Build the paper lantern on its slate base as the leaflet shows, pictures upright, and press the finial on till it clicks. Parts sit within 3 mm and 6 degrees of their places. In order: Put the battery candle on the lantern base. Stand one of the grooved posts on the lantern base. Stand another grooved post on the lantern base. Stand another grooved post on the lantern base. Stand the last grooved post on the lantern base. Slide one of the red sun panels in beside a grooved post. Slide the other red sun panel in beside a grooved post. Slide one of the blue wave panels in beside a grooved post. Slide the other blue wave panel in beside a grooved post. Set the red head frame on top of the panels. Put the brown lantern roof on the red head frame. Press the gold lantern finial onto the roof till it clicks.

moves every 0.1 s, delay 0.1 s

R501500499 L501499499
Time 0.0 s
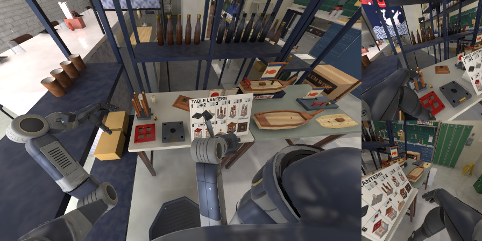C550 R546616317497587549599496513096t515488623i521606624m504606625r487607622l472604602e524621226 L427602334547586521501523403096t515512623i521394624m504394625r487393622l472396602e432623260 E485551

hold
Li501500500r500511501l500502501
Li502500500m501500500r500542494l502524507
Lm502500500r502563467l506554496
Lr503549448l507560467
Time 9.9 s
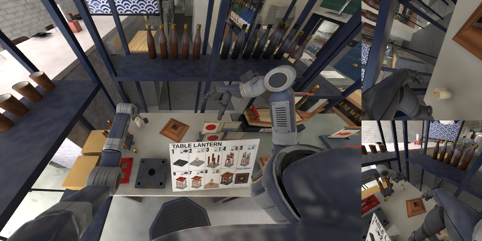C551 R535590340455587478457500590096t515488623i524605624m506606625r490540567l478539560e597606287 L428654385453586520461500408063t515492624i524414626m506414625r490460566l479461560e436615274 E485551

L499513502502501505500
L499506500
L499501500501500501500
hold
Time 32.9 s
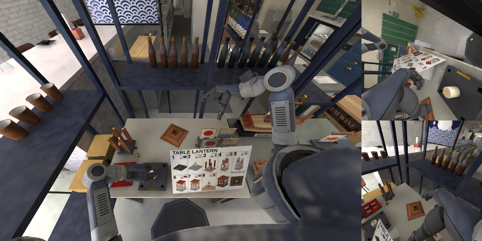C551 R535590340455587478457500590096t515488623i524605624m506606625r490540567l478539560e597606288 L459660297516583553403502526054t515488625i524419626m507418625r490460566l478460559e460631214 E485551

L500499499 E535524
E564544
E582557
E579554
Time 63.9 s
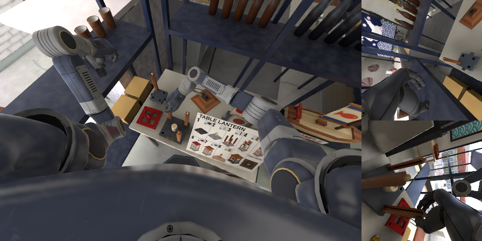C567 R485651335446581521463499407017t515530624i524562625m506561625r490542557l478541552e574595299 L420599364461587530439501420036t515479624i524428625m506428625r490460566l479461559e432616288 E508567

R501498499t500502500i500499500m500499500 L517510510499498500500
R501498499t500499500i500501500m500501500 L527517517499496499500
R501498499t500498500i500502500m500502500 L534521522499495499500
Rt500497500i500504500m500503500 L537523524499494499500
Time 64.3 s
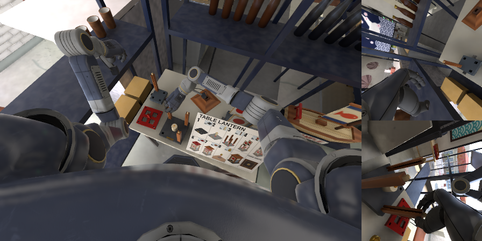C567 R485651335446581521463499407020t515529624i524563625m506563625r490542557l478541552e574595299 L430606371460588527444500417036t515479624i524428625m506428625r490460566l479461559e436617288 E508567

R502496499t500496500i500504500m500504500e502496502 L538524525500494498500
R504488497t500494500i500507500m500508500r500499504l500500502e507494502 L538526524500494498500
R507479496t500495500i500506500m500507500l501498505e512493500 L537528523499494499500
R512472496500502500500e517492499 L535531523500494499500
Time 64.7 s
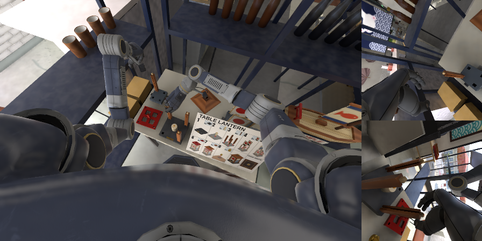C567 R487646334446581521463500407033t515523624i524570625m506571625r490541561l478541555e578593299 L446618383460589521452499412036t515479624i524428625m506428625r490460566l479461559e443617290 E508567

R518468497500504500500r500500502l500500503e523491496 L532533522500494498500
R528466499500508500500r500500502l500500502e531492491 L527537519500495498500
R536465501499512499500r500500502e536492486 L520539516500496498500
R540466502499514499500r500500502e537492482 L510538511500497499500
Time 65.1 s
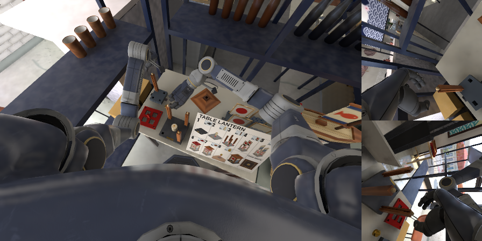C567 R498631335449582528452500412036t515522624i524572625m506572626r490541563l478540558e591589295 L458635392461590517459499409036t515479624i524428625m506428625r490460566l479461559e447617291 E508567

R542470502499515499500r500500502l500500501e535491479 L502534506
R545474502499515499500e533492476 L497529503
R547478501499514499500e531494474 L495524501
R548481502499514498500r500499501e528494474 L495518500
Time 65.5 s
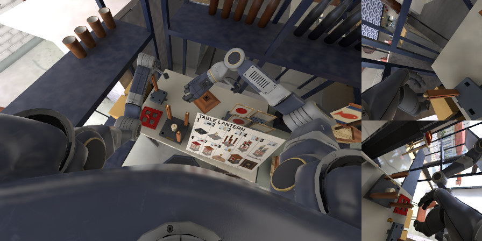C567 R518620336458583537433500426036t515522624i524572625m506572626r490541565l478540559e607586284 L457648394461590516460499408036t515479624i524428625m506428625r490460566l479461559e447618289 E508567

R549482503499514498500l501499500e525493473 L497512500
R549483502499514499500e522493473 L498507500
R549483502498514499500e520492473 L499503499
R548482503498515499500e517491475
